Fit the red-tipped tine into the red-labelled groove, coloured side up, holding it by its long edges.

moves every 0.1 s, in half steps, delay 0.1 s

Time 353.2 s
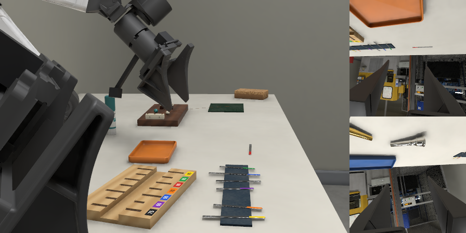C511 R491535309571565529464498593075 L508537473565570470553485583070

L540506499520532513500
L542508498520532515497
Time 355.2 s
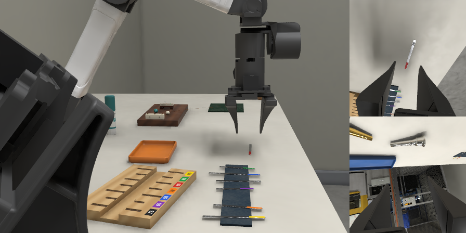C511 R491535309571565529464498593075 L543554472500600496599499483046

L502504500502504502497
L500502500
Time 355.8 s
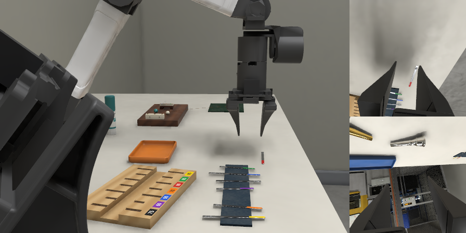C511 R491535309571565529464498593075 L543554473500600496598500483043

L507490465504502499500
L517484433504504499500
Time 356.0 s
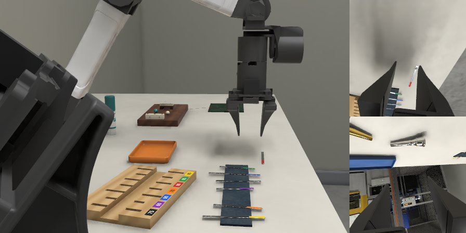C511 R491535309571565529464498593075 L543554472500600496598500482043

L523496418504504499500
L518516429504502499500
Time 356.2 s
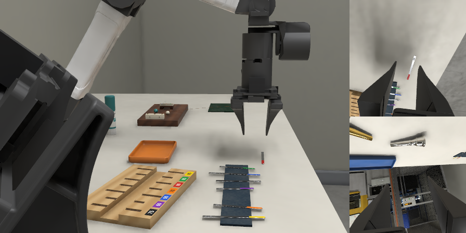C511 R491535309571565529463498593075 L546552462501600498598499481043

L509520460
L502510486
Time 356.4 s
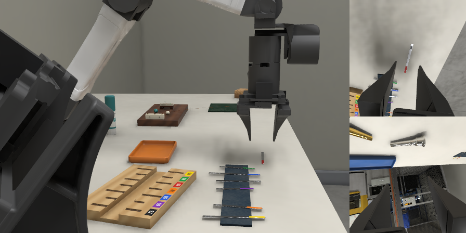C511 R491535309571565529464498593075 L547554458500600499598499481043

hold
L502500500502500500500
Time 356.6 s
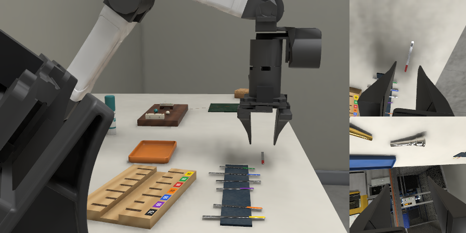C511 R491535309571565529464498593075 L547554457500600499598499480043

hold
L502504500502500500477
L500514500502500502500
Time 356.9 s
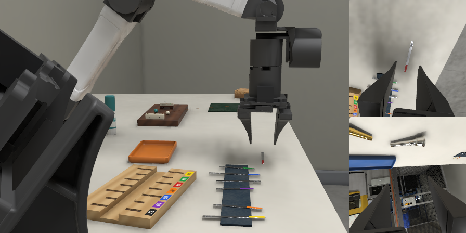C511 R491535309571565529463498593075 L547554457501600499598499480034

L496528499503500504478
L496534499
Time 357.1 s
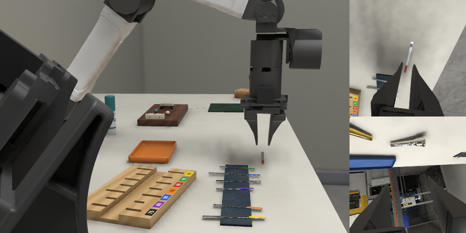C511 R491535309571565529464498593075 L547555457500600500598500480012

L496534499
L498530498
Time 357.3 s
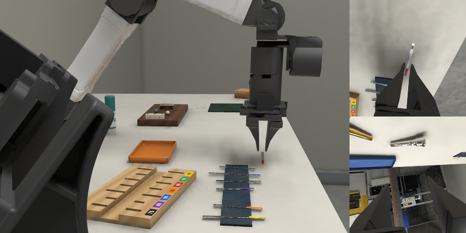C511 R491535309571565529464498593075 L546559457499600500598501480012

L498526500
L500524500
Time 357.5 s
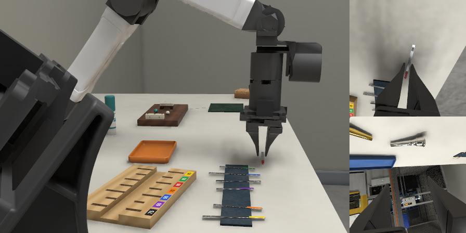C511 R491535309571565529464498593075 L546561457499600500598501480012

L500522498
hold
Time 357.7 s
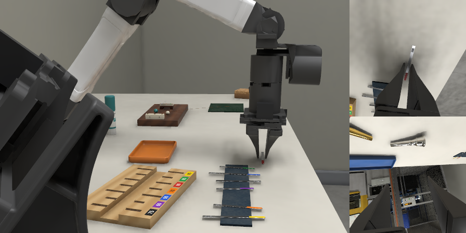C511 R491535309571565529464498593075 L546562456500600500598500480012

L498520500502500502488
hold
hold
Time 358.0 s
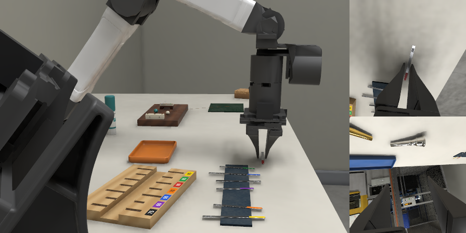C511 R491535309571565529464498593075 L546561456500600501598500480012

hold
hold
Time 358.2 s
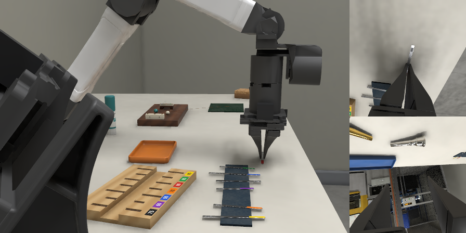C511 R491535309571565529464498593075 L547561456500600501598500480004

hold
L494490499
L492462497500498502500
L486440490500484500500
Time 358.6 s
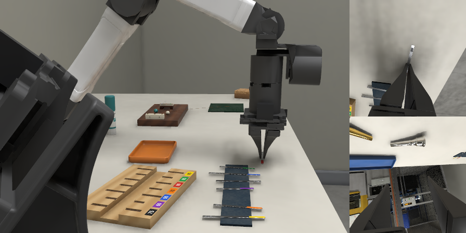C511 R491535309571565529464498593075 L546560456499600501598502480004

L481430480500470498500
L470432470499462496500
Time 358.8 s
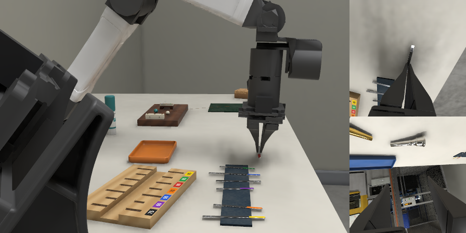C511 R491535309571565529464498593075 L544555456497600501599503487004

L459446465499460496500
L450462460499460496500
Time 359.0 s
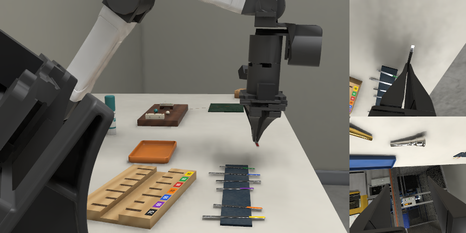C511 R491535309571565529464498593075 L540549453498600501600502500004

L444474459500458498500
L438484458500458500500
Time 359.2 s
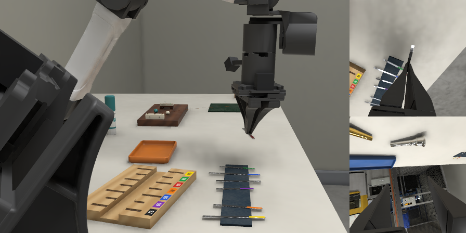C511 R491535309571565529464498593075 L536546449499600501599501514004

L440488458500458500500
L439488456500460500500
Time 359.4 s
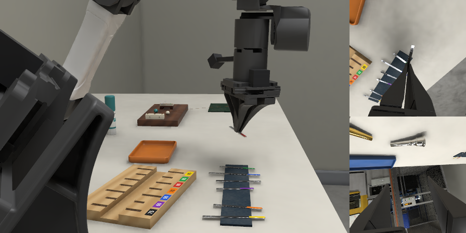C511 R491535309571565529464498593075 L531545446499600501597501525004

L439488456500460498500
L439492456500460498500
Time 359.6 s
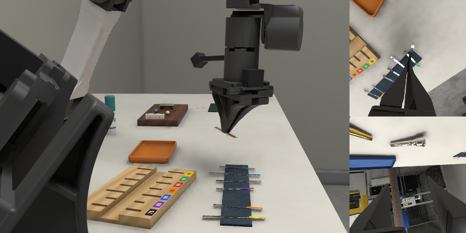C511 R491535309571565529464498593075 L525544441499600501592501539004

L439494456500460498500
L441496456500458498500
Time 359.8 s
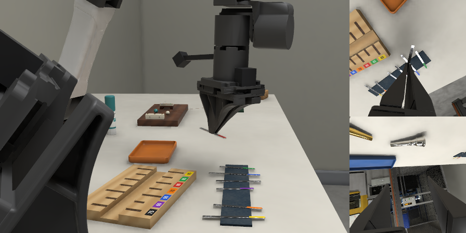C511 R491535309571565529464498593075 L518543436499600501584500554004

L442498458500458498500
L444500457500460498500
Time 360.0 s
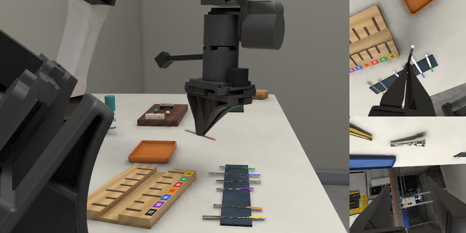C511 R491535309571565529464498593075 L513543433499600501578500563004

L444502457500460498500
L444506459500460498500
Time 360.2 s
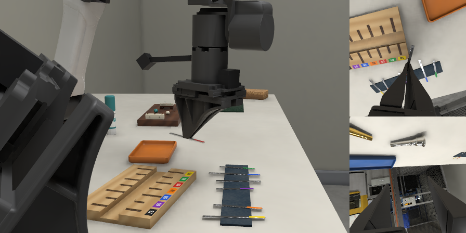C511 R491535309571565529464498593075 L507544429499600501568500573004

L442512460500458498500
L446522461500462498500
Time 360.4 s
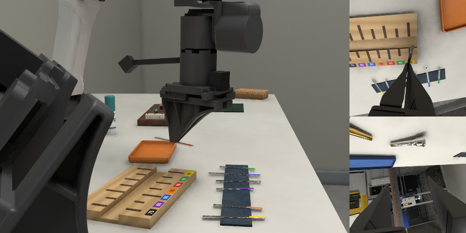C511 R491535309571565529464498593075 L500545423499600501554500584004

L451534464500466498500
L466538476500478498500
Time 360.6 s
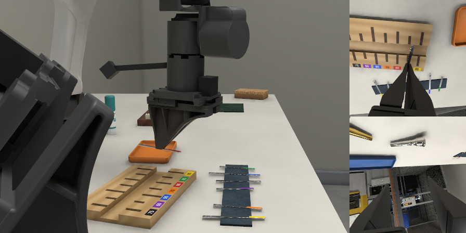C511 R491535309571565529464498593075 L495547419499600500543500590004

L482536488
L495522497
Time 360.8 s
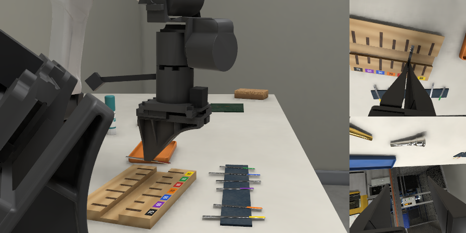C511 R491535309571565529464498593075 L492551417499600501537500593004

hold
hold
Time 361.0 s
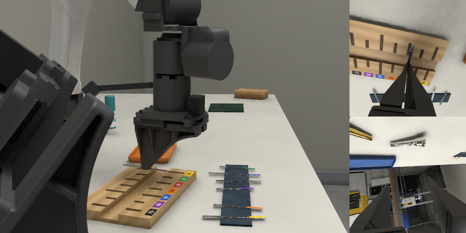C511 R491535309571565529464498593075 L491553417500600500536500593004

hold
L503508495499500494500
L507514493496500488500
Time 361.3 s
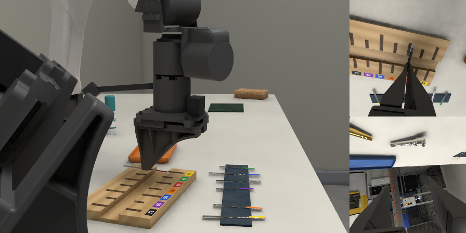C511 R491535309571565529464498593075 L491553417500600500536500593004

L505516495
L502514498499500496500
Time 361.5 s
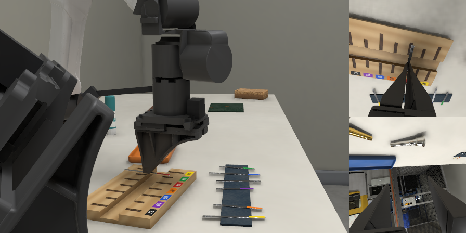C511 R491535309571565529464498593075 L492555416504600499536500593004

L502512498
L500512498
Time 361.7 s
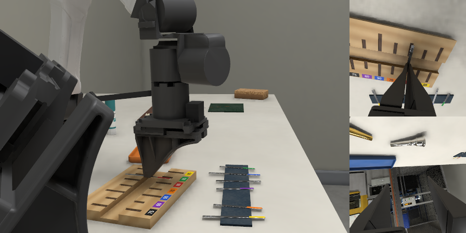C511 R491535309571565529464498593075 L492556416504600499536500593004

L498514500
L498516500
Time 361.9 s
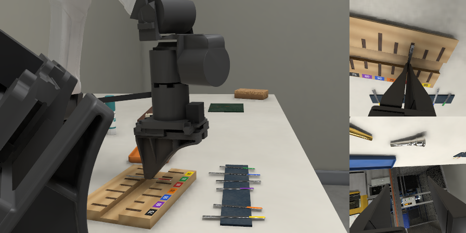C511 R491535309571565529464498593075 L492557416505600498536500593004

hold
hold
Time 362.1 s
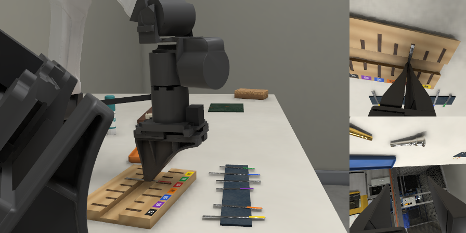C511 R491535309571565529464498593075 L492558416505600498536500593004

L500510500
L500512500
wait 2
L496508503
L494506503
L496506503500498500500
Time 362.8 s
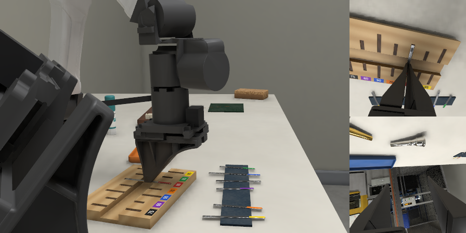C511 R491535309571565529464498593075 L492558416505600498536500593004

hold
hold
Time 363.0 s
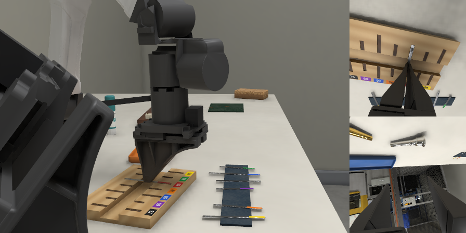C511 R491535309571565529464498593075 L492558416505600498536500593004

L498508500
L500510500500500500516
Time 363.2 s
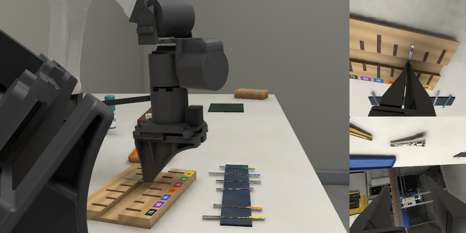C511 R491535309571565529464498593075 L492558416505600498536500593004

hold
hold
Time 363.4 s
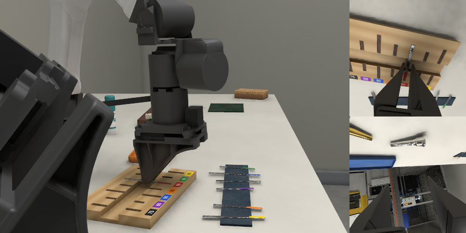C511 R491535309571565529464498593075 L492558416505600498536500593020

hold
L500502500
L500486500
L498468500500500498506
